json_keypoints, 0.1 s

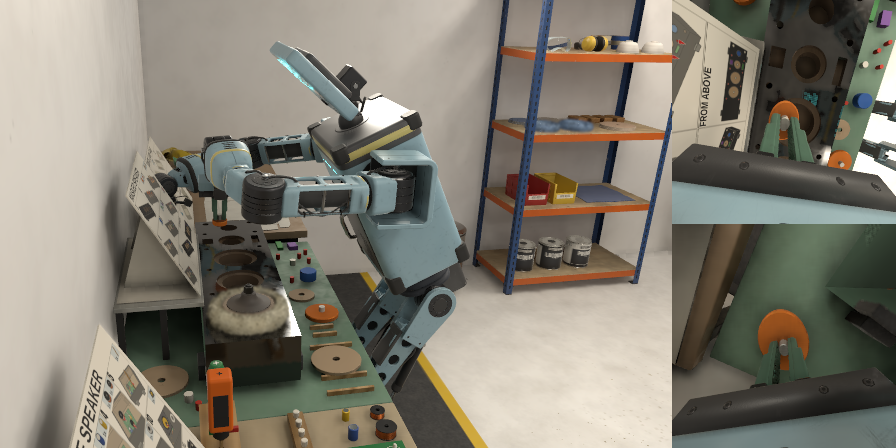R 623 -336 50, -1 1 -100, -70 71 1, 13. L 467 -38 253, 1 -26 -97, -100 2 -1, 13. Base. Camera 556 1639 835, -23 -91 -34, -97 24 3
{"right": {"points": [623.5, -336.5, 170.3, 634.2, -347.1, 50.2, 611.3, -324.0, 50.5]}, "left": {"points": [466.7, -6.8, 369.2, 451.2, -37.4, 253.0, 483.7, -38.0, 253.4]}, "base": [0.0, 0.0, 0.000]}

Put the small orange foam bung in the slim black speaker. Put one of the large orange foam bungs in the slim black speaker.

{"right": {"points": [623.4, -336.7, 170.3, 633.5, -346.6, 50.2, 612.1, -325.1, 50.4]}, "left": {"points": [454.9, -53.8, 344.3, 437.7, -83.3, 228.3, 467.3, -86.9, 228.7]}, "base": [0.1, -0.1, 0.000]}
